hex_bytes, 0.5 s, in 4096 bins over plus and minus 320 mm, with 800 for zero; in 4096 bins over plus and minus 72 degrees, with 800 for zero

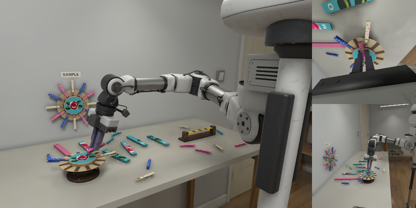R -208 301 714, -29 96 -5, 77 20 -61, 9. Base. Camera 398, 0 20 98, 100 -2 0

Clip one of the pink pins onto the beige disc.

5078299036B871C779FFE800800800
